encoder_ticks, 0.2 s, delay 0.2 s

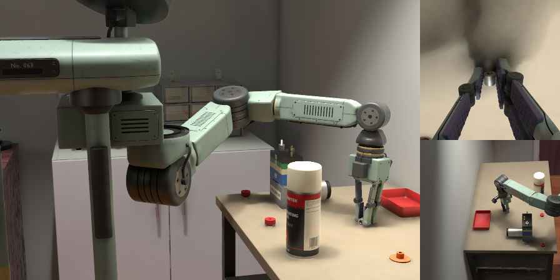R joints -55 108 90 96 69 89 -70, 730 45 20, -6 -4 -100, 49 -87 0, 18. Torso joints 598. Base. Camera 93 -1206 486, 20 96 -20, 98 -20 -1
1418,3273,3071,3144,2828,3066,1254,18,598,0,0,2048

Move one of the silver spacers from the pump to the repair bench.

1418,3277,3067,3141,2824,3071,1255,12,598,0,0,2048
